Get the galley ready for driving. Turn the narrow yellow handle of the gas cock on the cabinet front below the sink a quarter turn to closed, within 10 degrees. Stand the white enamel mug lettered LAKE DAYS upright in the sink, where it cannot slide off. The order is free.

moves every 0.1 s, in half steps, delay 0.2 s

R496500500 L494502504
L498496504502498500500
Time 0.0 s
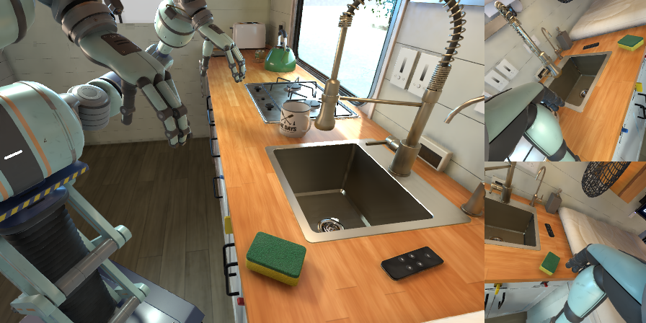C534 R464543341501600499591499458096t515488623i521606624m504606625r487607622e396511283 L482553440498600499409499542096t515512623i521394624m504394625r487393622e415555499

L502492506500494500500e555516481
L507492507500488500500e541504485
R498498502 L509488509500486500500e547508482
L511486507500488498500e541498483
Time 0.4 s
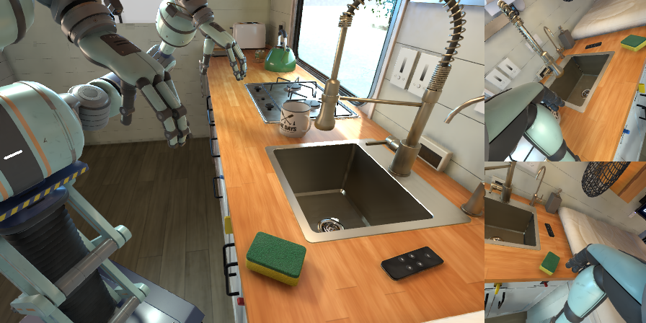C534 R464544340501600500591499458096t515488623i521606624m504606625r487607622e396511283 L483551441498600499408498539096t515512623i521394624m504394625r487393622e418556499

L512488505498490498500
L520478504500484498500
L533464507500474498500
L549460506500468498500
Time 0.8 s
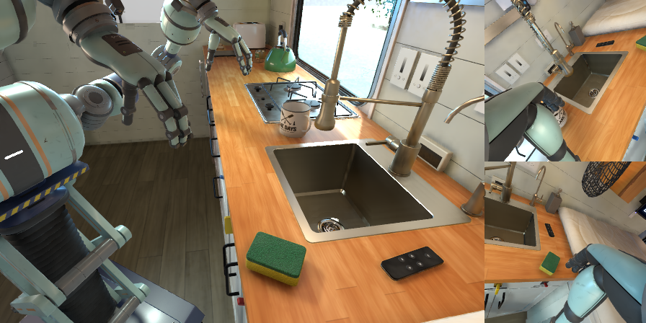C534 R465544341501600500591499458096t515488623i521606624m504606625r487607622e396511283 L488548441498600499405499530096t515512623i521394624m504394625r487393622e423556496

L561466507500466498500
L573474510500464498500
L581480511500464498500
L585488513500466498500
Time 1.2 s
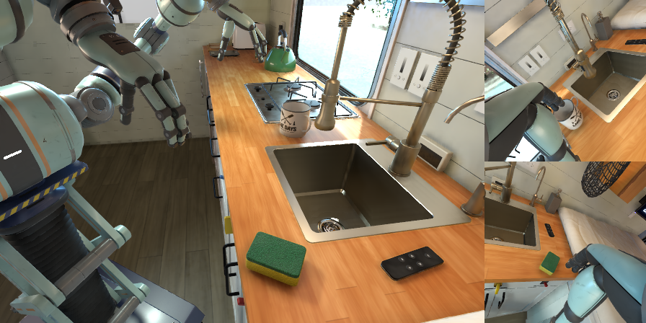C534 R464543341501600500591499457096t515488623i521606624m504606625r487607622e396511283 L499540443499600499400499506096t515512623i521394624m504394625r487393622e416534493

L590496515500468498500
L594504516500470498500
L598512516500472498500
L591518515500476498500
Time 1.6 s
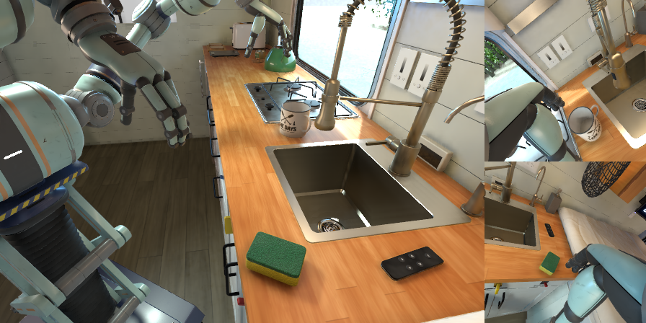C534 R464543341501600500591499458096t515488623i521606624m504606625r487607622e396511283 L519539446499600499402499481096t515512623i521394624m504394625r487393622e422520481

L579520514500480498500
L559516511500486498500
L539512509500492498500
L519506507500496498500
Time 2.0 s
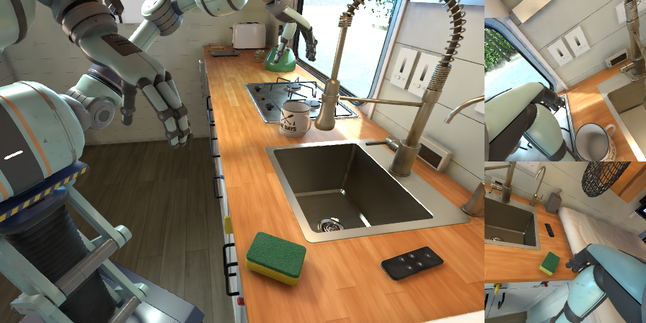C534 R464544341501600500591499457096t515488623i521606624m504606625r487607622e396511283 L539543449499600499406499465096t515512623i521394624m504394625r487393622e435515468

L504502506
L496498502500498498500
L494498502
hold
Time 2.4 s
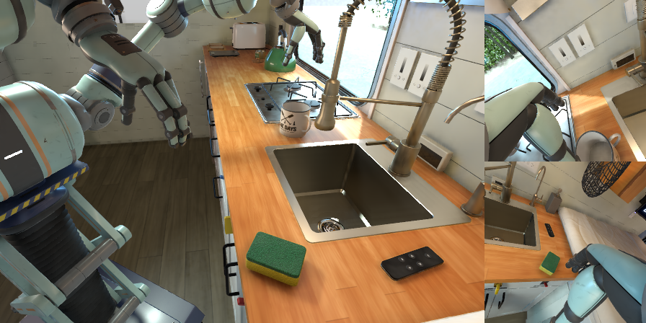C534 R464543341501600500591499458096t515488623i521606624m504606625r487607622e396511283 L543544449500600499407500462096t515512623i521394624m504394625r487393622e440515463

hold
hold
L492498503
L490498505
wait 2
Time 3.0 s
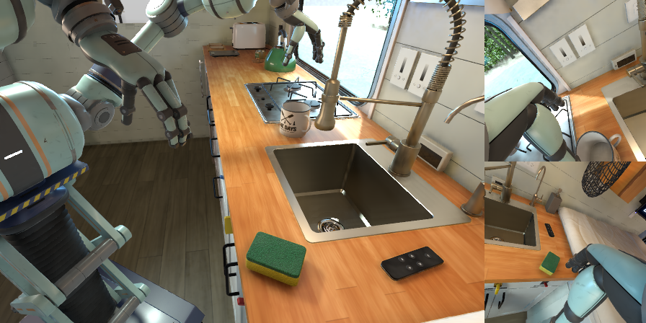C534 R464543341501600500591499458096t515488623i521606624m504606625r487607622e396511283 L543544450500600499408500462096t515512623i521394624m504394625r487393622e439515464

hold
hold
R498504500 L496504500
R496516500e510530497 L494516500e522518474
R496532500e510546499 L494532502e522536474
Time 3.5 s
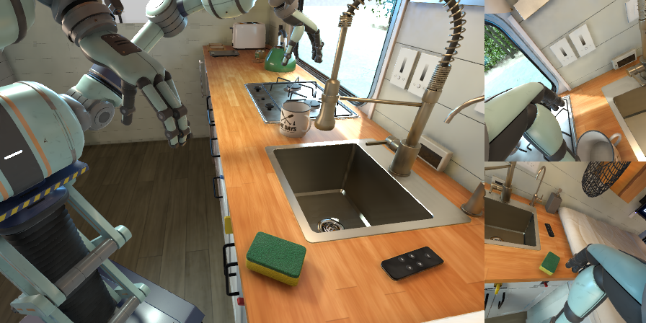C534 R464544341501600500591499458096t515488623i521606624m504606625r487607622e396511283 L543544450500600499408500462096t515512623i521394624m504394625r487393622e439515464

R498546502e512558499 L494546502e522548478
R498552502e514558497 L496552500e523550482
R498546502e512554497 L496546500e522546480
R496540500e510552497 L494540502e522544478
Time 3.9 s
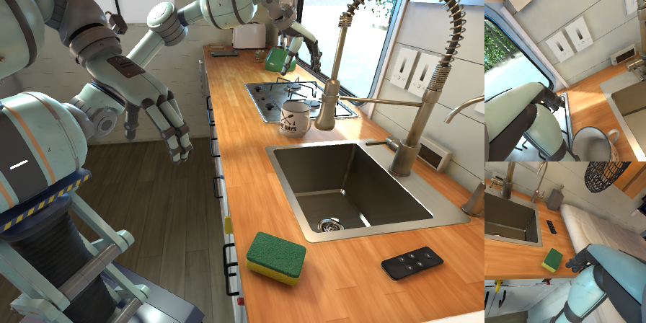C534 R464552341501600500591499458096t515488623i521606624m504606625r487607622e396517283 L543552450500600499408500462096t515512623i521394624m504394625r487393622e439521464

R496536500e510550499 L494536502e522542476
R496536502e510552499 L494536502e522542476
R498536502e510552499 L496538502e522542476
R498534502e510550499 L496536500e522542474
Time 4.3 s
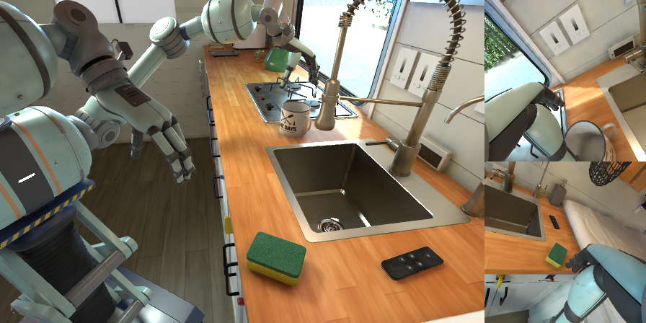C534 R464562341501600500591499457096t515488623i521606624m504606625r487607622e397529283 L543563450500600499408500462096t515512623i521394624m504394625r487393622e439533465

R498524500e508546501 L496526500e522538472
R496508500
hold
R496498502
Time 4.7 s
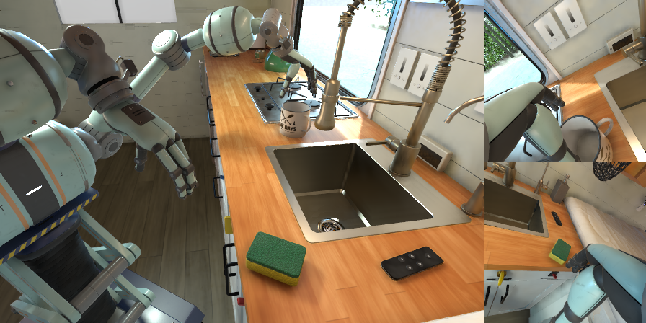C534 R464568340501600500591499458096t515488623i521606624m504606625r487607622e396535283 L543568450500600499408500462096t515512623i521394624m504394625r487393622e439539464

hold
hold
L496512502
L496522502502500500500
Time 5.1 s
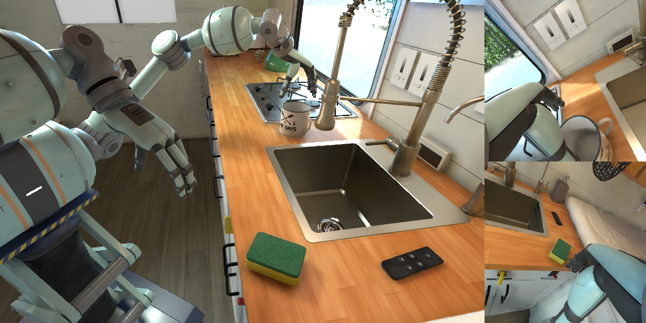C534 R464568341501600500591499458096t515488623i521606624m504606625r487607622e396535283 L543568450500600499408500462096t515512623i521394624m504394625r487393622e439539464

L496536504
L498546504
L498548504
L496542502t500499501i500501501m500502500r500502500
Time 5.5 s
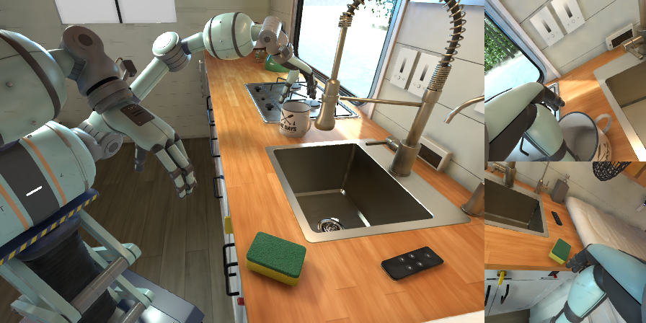C534 R464568341501600500591499458096t515488623i521606624m504606625r487607622e396535283 L543574450500600500408500462096t515512623i521394624m504394625r487393622e439541465

L494534502t500496501i500505501m500505500r500505500
L494524502t500496501m500505500r500505500
L496514502t500494501i500506501m500505500r500505500
L496504500t500493500i500501500m500505500r500505500
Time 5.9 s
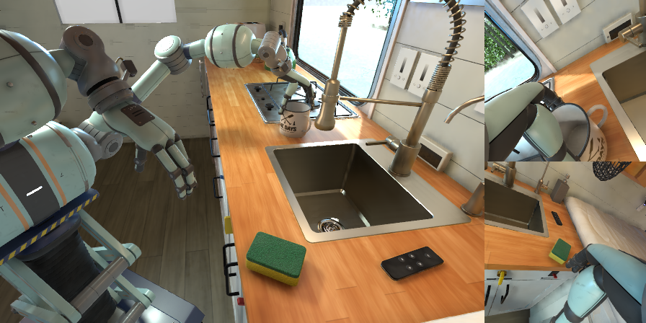C534 R464568341501600500591499458096t515488623i521606624m504606625r487607622e396535283 L543583450500600500408500462096t515510624i521398625m504397625r488397622e439544468

Lt500499500m500505500r500505500
Lm500505500r500505500
Lt500491501i500506501m500502500r500504500
Lt500479502i500511502m500503500
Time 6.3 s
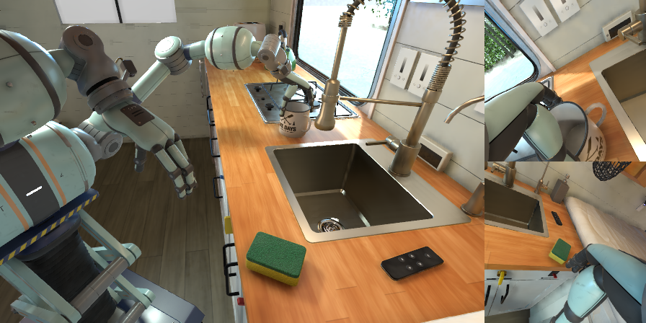C534 R464568341501600500591499458096t515488623i521606624m504606625r487607622e396535283 L543584450500600500408500462092t515507624i521399625m504402625r488404622e439544469

Lt501473502i500514502m500505501
L496498502t500476502m500507501r500504500
L496490502t500476501i499513501m500509500
L496480502r500505501
L496464500
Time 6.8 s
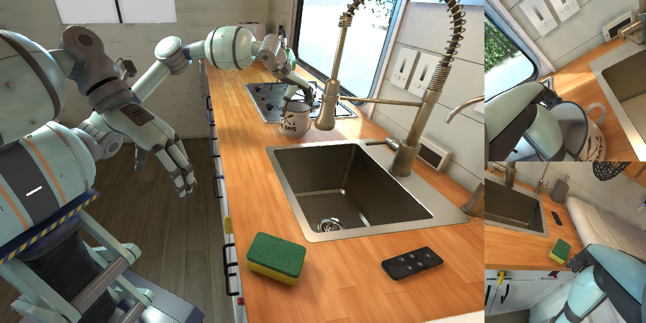C534 R464568341501600500591499458096t515488623i521606624m504606625r487607622e396535283 L543584450500600500408500462086t515503625i522402625m504401625r487405621e439544469

L494454500
L494460500
L496472500
L496486502
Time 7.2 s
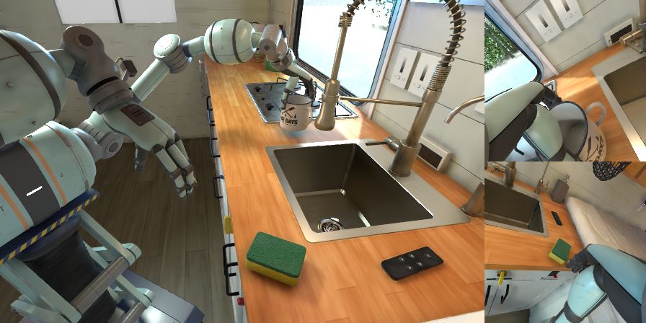C534 R464568341501600500591499458096t515488623i521606624m504606625r487607622e396535283 L543577450500600500408500462086t516503624i521403625m504402625r487406622e439542467

hold
hold
L487496489500502500500
L478496474
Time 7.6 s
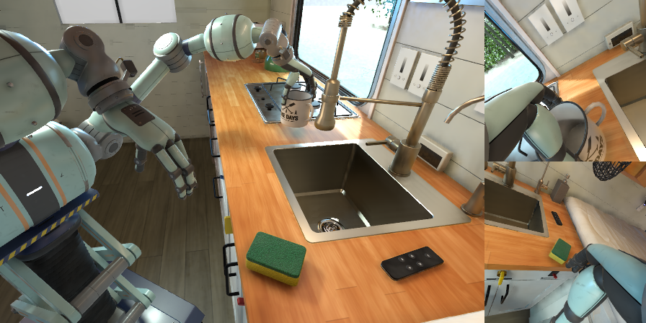C534 R464568341501600500591499458096t515488623i521606624m504606625r487607622e396535283 L543574450500600500408500462086t516503624i521403625m504402625r487406622e439541466

L466494453500504500500
L454492433500508500500t498476501r501503500
L447492418500508500500
L443492412500508500500
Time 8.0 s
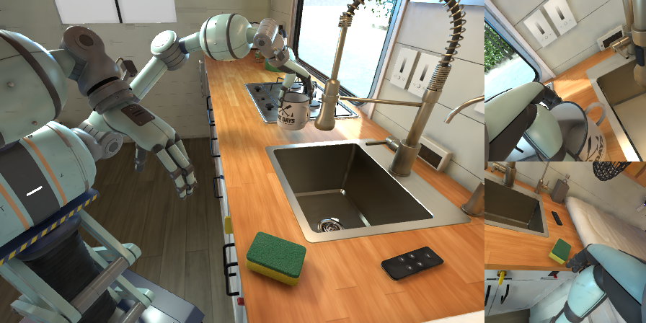C534 R464568341501600500591499458096t515488623i521606624m504606625r487607622e396535283 L539574442500600500407500464086t516503624i521403625m504402625r487406622e437540466

L440492409500510500500
L440494409500510500500
L442492408498508500500e515488467
L444492408498510502500e527498466
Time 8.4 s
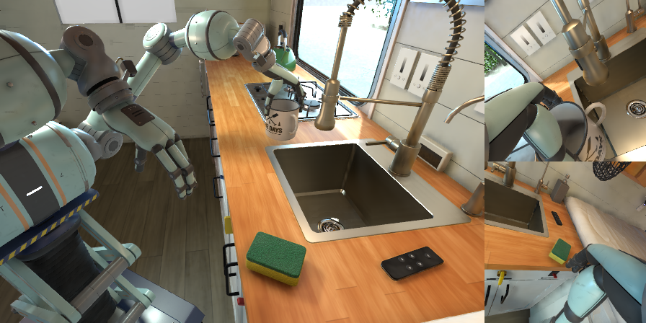C534 R464568341501600500591499458096t515488623i521606624m504606625r487607622e396535283 L527573423500600501404501471086t515503624i521403625m504402625r487405622e433535465

L454496405500510502500e537498457
L468496400500510500500e550500446
L494498400498510500500e567512432
L524500404498508500500e580524417
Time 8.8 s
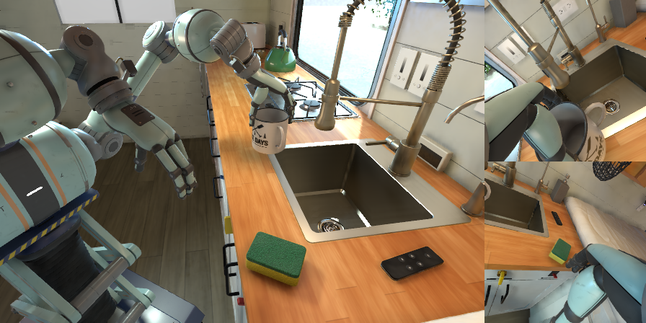C534 R464568341501600500591499458096t515488623i521606624m504606625r487607622e396536283 L517572402500600501403500478086t515503624i521403625m504402625r487405622e434533461

L558504423498506500500e585534409
L582506445e581542407
L595510464498502500500e575546406
L597514478500502500500e565546406
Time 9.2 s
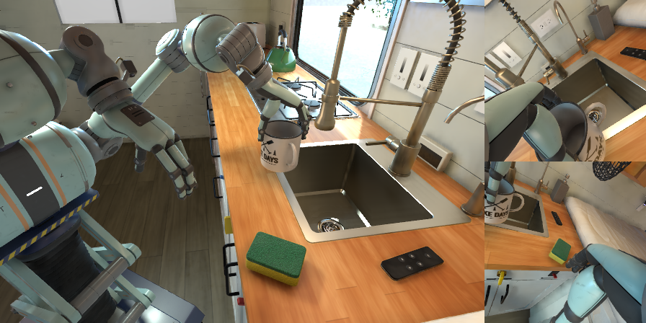C534 R464568340501600500591499457096t515488623i521606624m504606625r487607622e396536283 L525572383500600500401500483086t515503624i521403625m504402625r487405622e447537448

L576520492e554550427
L556528497e546560448
L544530502e547570456
L541538505498502498500e547576460
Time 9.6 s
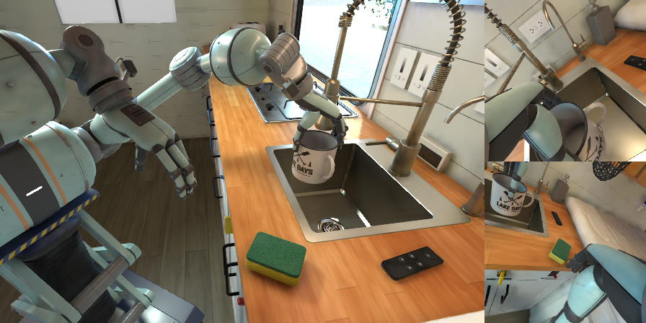C534 R464568340501600500591499457096t515488623i521606624m504606625r487607622e396535283 L544576378499600500401499484086t515503624i521403625m504402625r487405622e459545434

L539566511e534560473
L537590515
L530596518500502498500e517540491
L522602518e517540493
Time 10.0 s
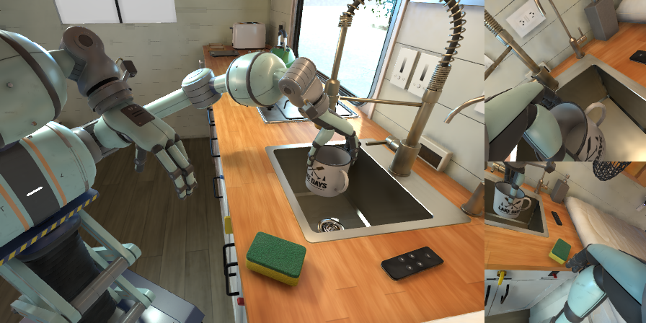C534 R464568340501600500591499458096t515488623i521606624m504606625r487607622e396536283 L554589379499600500401499485086t515503624i521403625m504402625r487405622e466558431

L518602519500502500500e515540491
L518602521500502500500e515536485
L517596517e512524473
L513590517500502498500t500477501i499512502m501509501e511518467
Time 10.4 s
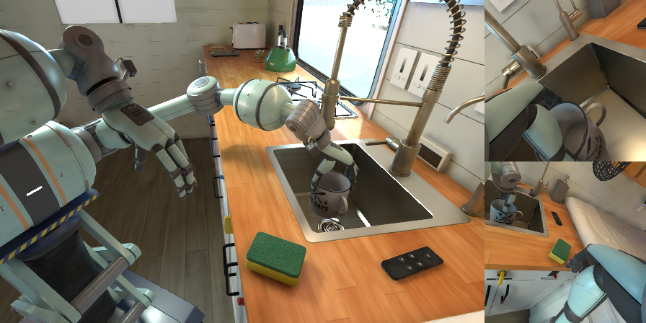C534 R464568341501600500591499458096t515488623i521606624m504606625r487607622e396535283 L560611383499600500401499486086t515503624i521403625m504402625r487405622e469564434

L507570511e511514463
L500552506e511516463
L496532502500500500500e511518465
L494522502e512520469
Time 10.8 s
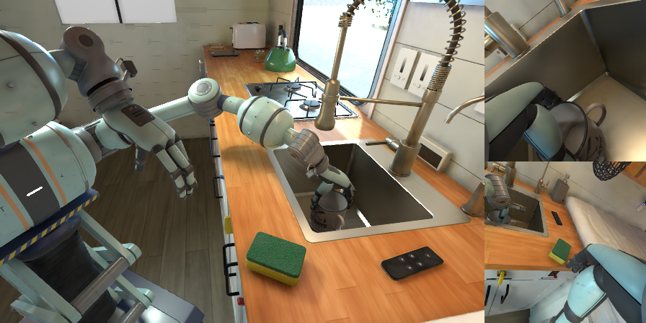C534 R464568341501600500591499458096t515488623i521606624m504606625r487607622e396536283 L563629386500600500401500488086t515503624i521403625m504402626r487405622e469566433

L496508500e510518471
hold
L494498502
hold
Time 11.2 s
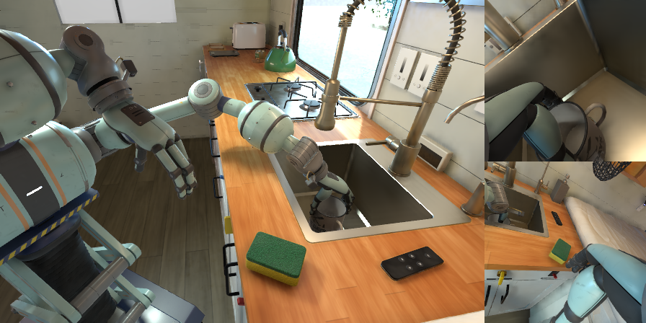C534 R464568341501600500591499458096t515488623i521606624m504606625r487607622e396535283 L563634386500600500401500488086t515503624i521403625m504402626r487405622e470566431

R498500502500502498500t500502501i500498501m500498500r500498500 Lt500485501i499508501m501506500r500503500
R500502502504506496500t500505501i500495501m500494500r500494500 Lt500496500i500502500m500501500r500501500
R504506502507510493500t500509501i500491501m500491500r500491500 Lt500501500i500499500m500499500r500499500
R508510501509516489500t500510501i500490500m500489500r500490500
R510512503511522485500t500511500i500490500m500489500r500490500 Li500499500m500499500r500498500
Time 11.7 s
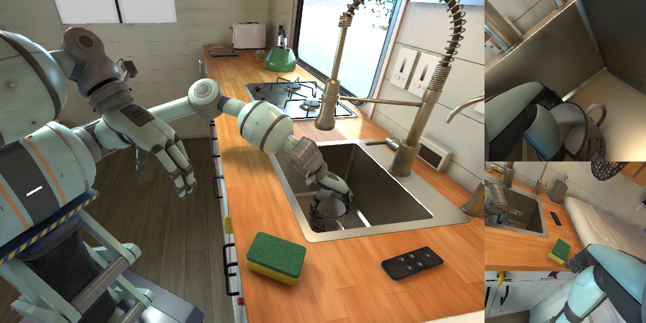C534 R465568341502600501590498456096t515490624i521603625m504604625r488604622e396535283 L563634386500600500401500488087t515504624i521403625m504402626r487405622e470566431

R510516505515526483500t500511500i500490500m500489500r500489500 Lt500500501i500499500m500499500r500498500
R510518505516526481500t500511500i500490500m500489500r500489500 L496494502t500502500i500497500m500496500r500496500
R512522505516526479500t500511500i500489500m500489500r500489500 L496484502t500507499i500496500m500494500r500490500
R512522505518528478500t500506500i500494500m500493500r500494500 L494472500t500507498i499497500
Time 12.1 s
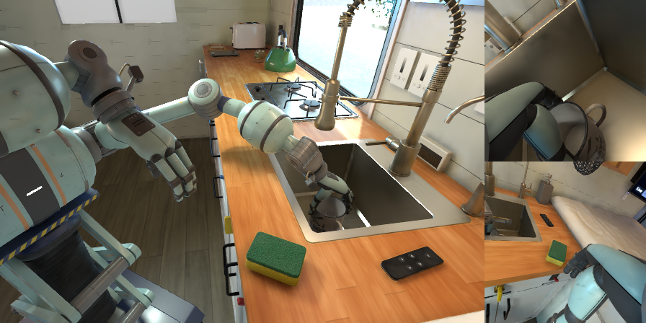C534 R468571341513599508581494442071t515504624i521590625m504590625r488591622e397536282 L563634386500600500401500488091t515506624i521400625m504400626r487403622e470566432

R511524507518526478500t500510500i500495500m500498500r500495500 L494458498t500504499i500496499
R511524507518526478500t500499500i500499500m500499500r500499500 L496446496i500498499
R511526507518526478500t500501500i500497500m500496500r500496500 L497430490m500499500e505504465
R509528509518526476500t500503500i500497500m500498500 L495418484e509512465
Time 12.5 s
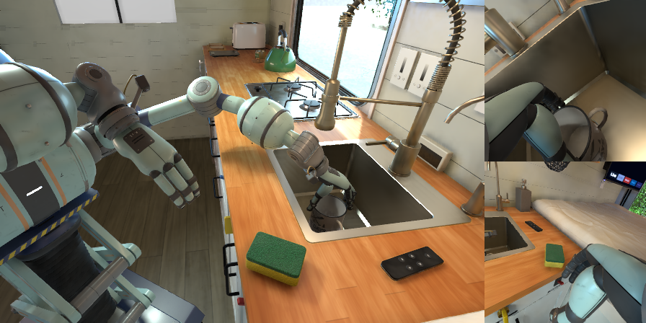C534 R472576343531594517567491426051t515514625i521580625m504580625r488581622e398538282 L563629386500600500401500488096t515513623i521395625m504394626r487394622e469564432

R509530509518524476500t501518497i500490499m500496499r500498500 L488412481e511518467
R509530511518524476500t500501500i500499500m500499500 L482410479e511520465
R507534511520524474500t500497500 L472408480e509514467
R507536511518522474500 L466418483e505510467
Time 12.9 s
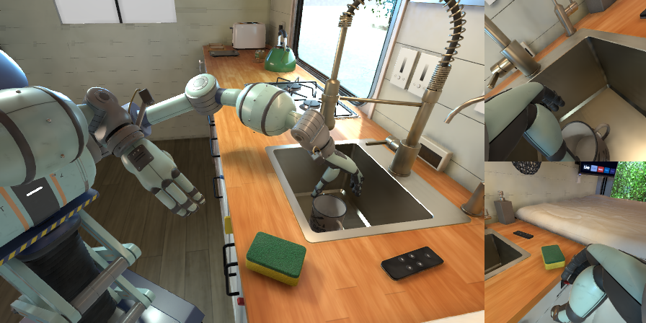C534 R475582344550584522551492414041t515520624i521575625m504577625r488577622e401540283 L563612382500600500401500488096t515513623i521394624m504394626r487393622e469562430

R505538514518520474500 L463426485e504502470
R505540516520520472500 L465440489e502500472
R503542518520518470500 L471456492e502498472
R503546518520516470500 L480474496
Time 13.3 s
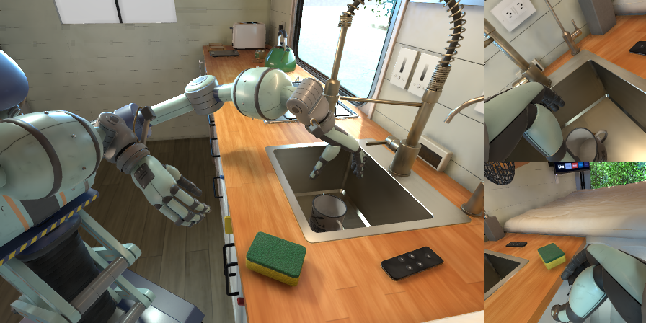C534 R478589347568569523535497406044t515518624i521576625m504577625r488577622e406544286 L557594378500600500401500488096t515513623i521394624m504394626r487393622e468562430

R502550520518514470500e542560519 L488488497
R500552520517514468500e551588514
R498558522517512466500e553608512
R496562524515508465500e547618512
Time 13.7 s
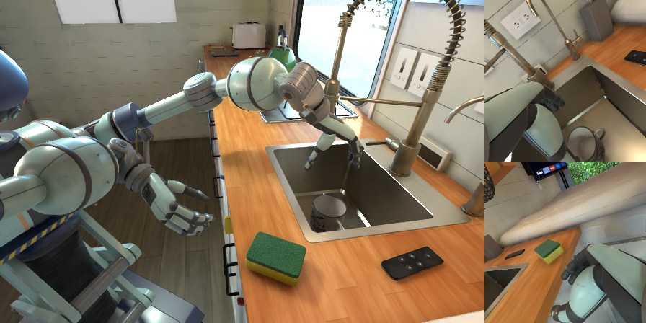C534 R480598351584549523524505403044t515517624i521576625m504577625r488577622e413552292 L553588376500600500401500488096t515513623i521394624m504394626r487393622e468560430

R492564527513504465500e537620515
R488564527511502465500e527622514 L496498502
R486560525509500465500e518596521
R488554523508498469500e510548529
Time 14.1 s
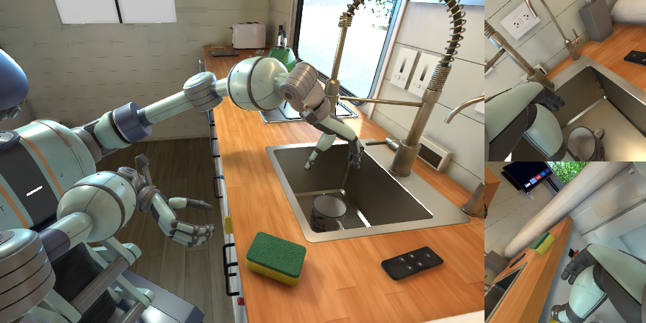C534 R480611355595523522520511403044t515517624i521576625m504577625r488577622e423576296 L553588376500600500401500488096t515513623i521394624m504394626r487393622e468560430

R489540517504498478500e507508532
R493524511503498486500e502496524 Le506512471
R494508504502498494500
R496504502
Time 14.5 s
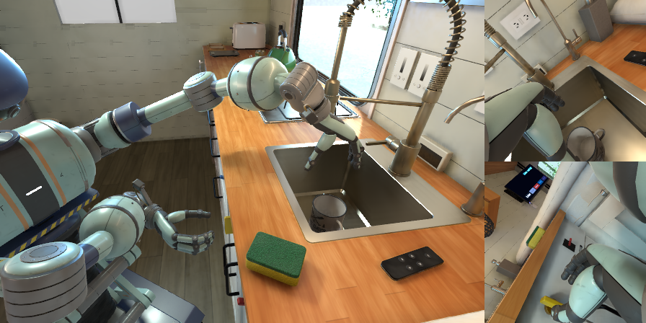C534 R477622360597499523523512404044t515517624i521576625m504577625r488577622e426587306 L553587376500600500401500488096t515513623i521394624m504394626r487393622e468559430

R500496500
hold
hold
hold
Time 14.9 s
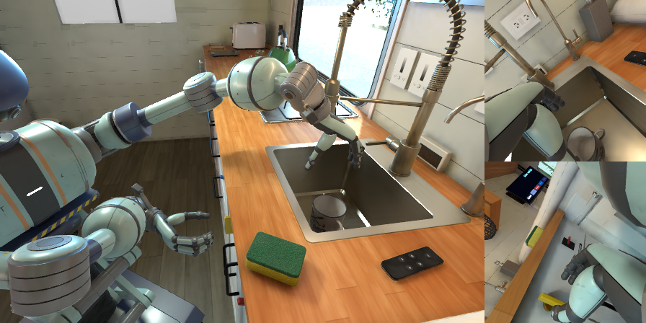C534 R477623360597498524524512404044t515517624i521576625m504577625r488577622e426587306 L553588376500600500401500488096t515513623i521394624m504394626r487393622e468560429

hold
R496498502e500496498 Le512518471
hold
hold
hold
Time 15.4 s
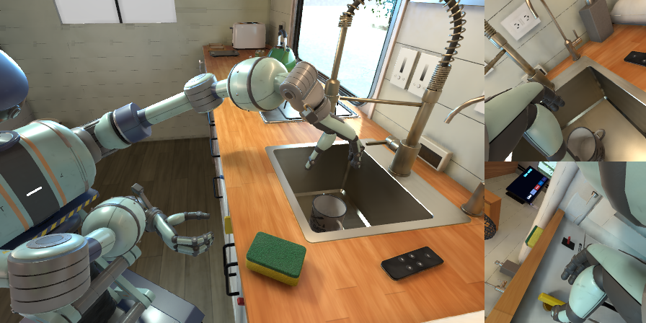C534 R477623361597498524524512404044t515517624i521576625m504577625r488577622e426586306 L553587376500600500401500488096t515513623i521394624m504394626r487393622e468560429

R510496501t500501500i500499500m500499500r500499500 L496498500
R524494504t500504500i500496500m500496500r500496500e500508494
R535494507t500505500i500495500m500495500r500495500e500508496
R541494507i500495500m500495500r500495500e500506500
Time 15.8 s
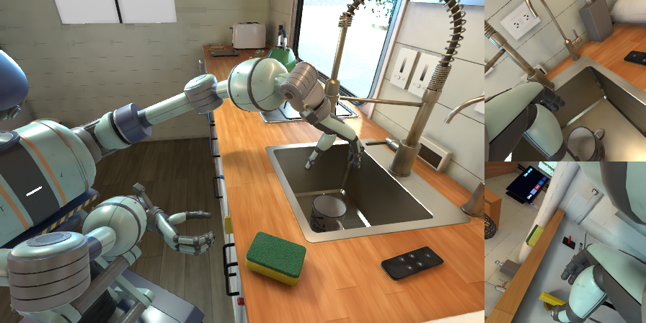C534 R479623361597498524524512404043t515518624i521576625m504576625r488577622e426586307 L553588376500600500401500488096t515513623i521394624m504394626r487393622e468561429

R537494507498500498500t500504500i500495500m500495500r500495500e500504500
R529494506t500504500i500495500m500495500r500495500
R514496503500500500500i500495500m500495500r500495500
Rt500504500i500495500m500495500r500495500
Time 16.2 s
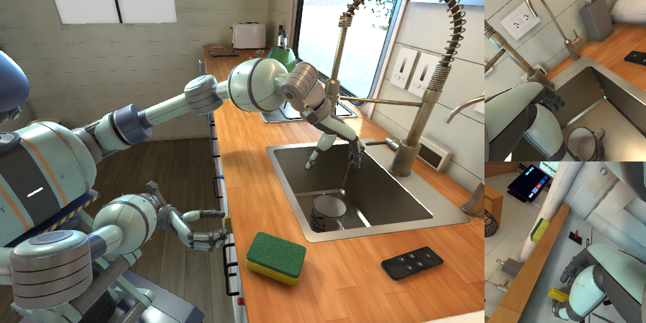C534 R487622362597497524524512404032t515523624i521569625m504570625r488570622e426586308 L554588376500600500401500488096t515513623i521394624m504394626r487393622e468561429

R498498500504500500500t500504500i500495500m500495500r500495500
R496500500510502501500t500504500i500495500m500495500r500495500
R496500500518502503500t500504500i500495500m500495500r500495500
R498500500526502502500t499504500i500494500m500495500r500495500
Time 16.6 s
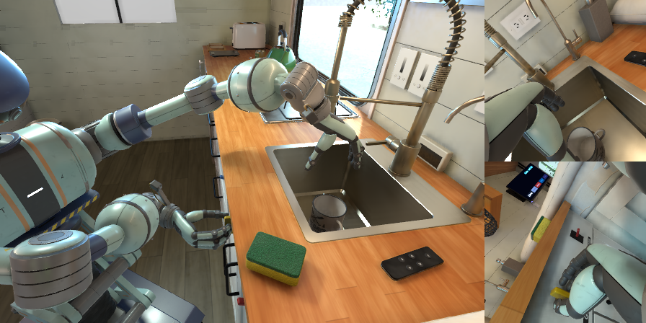C534 R489622362597497523524514404021t516528624i521563626m504563625r488564622e426586308 L553588376500600500401500488096t515513623i521394624m504394626r487393622e468562429

R498500498532502501500t499504500i500494500m500495500r500495500
R498500498534502503500t500505500i500494500m500495500r500500499e500536470
R498502500536502503500t501500500i500494500m500495500
R498502500536502503500t502509498i500496499m500498499r500496499
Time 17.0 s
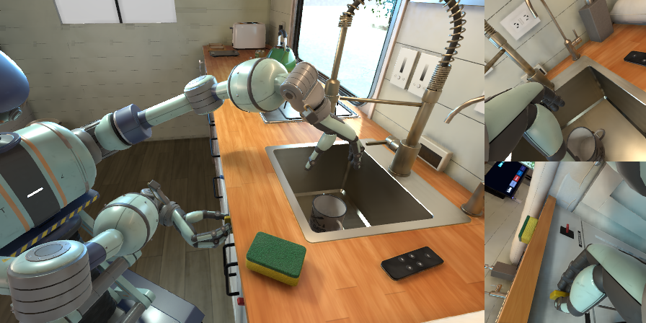C534 R489622362598494521521534408012t514530625i521556626m504558626r487562623e426589305 L553588376500600500401500488096t515513623i521394624m504394626r487393622e468562429

R498504500536504503500t505522493i499491496m500495497r500495498
R498502502536504503500t507536485i499486492m500492495r500493498
R498504502539502505500t510540482i499486492m500491495r500491497
R498504502539502505500t510538483m501489495r500491497
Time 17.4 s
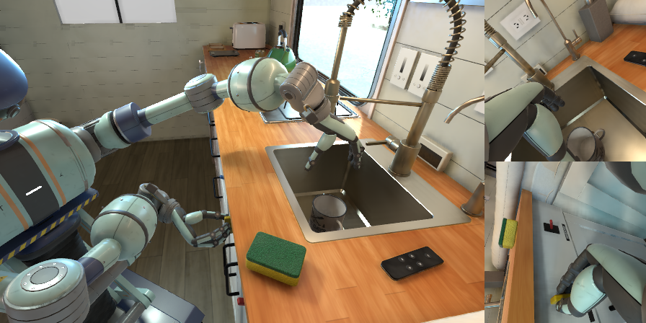C534 R489622361598492517518557420009t511529625i520548623m504557626r488565623e425596300 L553588376500600500401500488096t515513623i521394624m504394626r487393622e468561429

R498504502539504505500
R496504502539504505500
R496504504539504505500t511537484e492526477
R496504504539504505500e492520477
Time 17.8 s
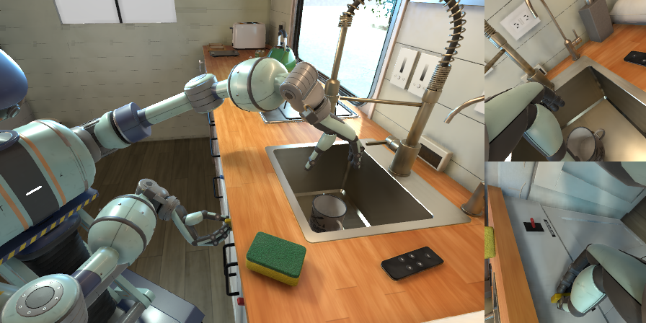C534 R489622360599491512514577438006t511531624i520547623m505557626r488566622e424601297 L553588376500600500401500488096t515513623i521394624m504394626r487393622e468561429

R496504504539504505500e494508480
R496504504539502507500e494500476
R496504504541502507500e494498476
R497502506539504507500t512537483m500489494r500492497
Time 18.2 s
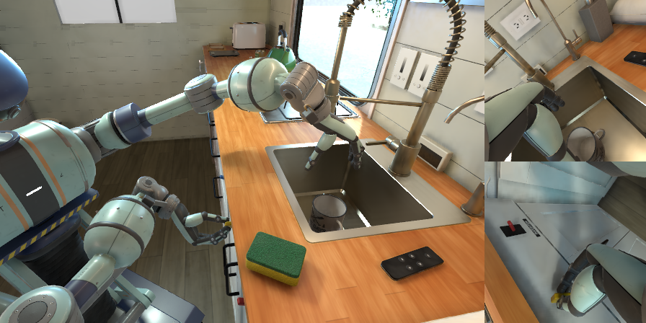C534 R489623360600493507509591460006t511531624i520548623m505557626r488566622e423604294 L553588376500600500401500488096t515513623i521394624m504394626r487393622e468561429

R497502506539504507500e492510481
R497502506539504507500e492502477
R497502506539504507500r500494498
R497502508539504507500
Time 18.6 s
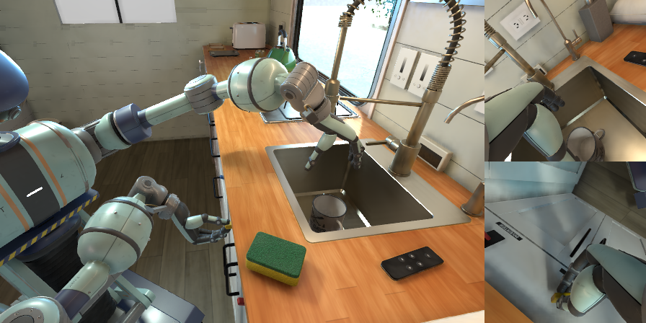C534 R489624359600497503503599486006t512531624i520548623m504557625r488566622e422603290 L554587376500600500401500488096t515513623i521394624m504394626r487393622e468561429

R495500508539504507500
R495500508539502507500
R495500508539502507500
R495500508539504509500
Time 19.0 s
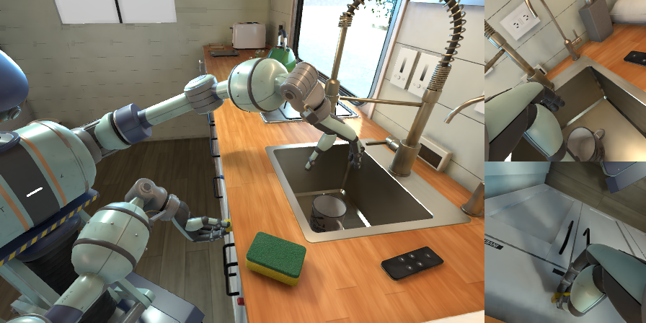C534 R489625359600502499498599512006t512531624i520548623m504557625r488566621e420607286 L554588376500600500401500488096t515513623i521394624m504394626r487393622e468561429

R495498510535504507500t513537483i499487493m500488494r500494499
R495498510531502506500
R495498508524500504500e487522485
R495496508518500503500e491512491
